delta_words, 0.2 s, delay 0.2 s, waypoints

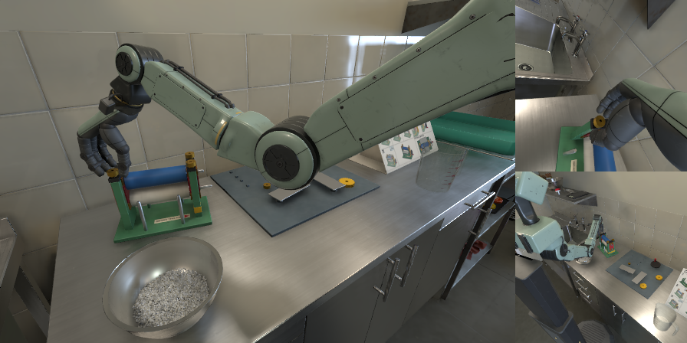R -353 256 537, -1 100 1, -97 -1 23, 40, tips 19 27 148, 27 85 150, 5 86 149, -16 86 146. Base. Camera 448, -1 45 89, 100 2 0

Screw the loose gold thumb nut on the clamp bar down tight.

R left 15 up 5 tipaway 0 open 1t500499500i500500500m500501500r500500500 B500500500
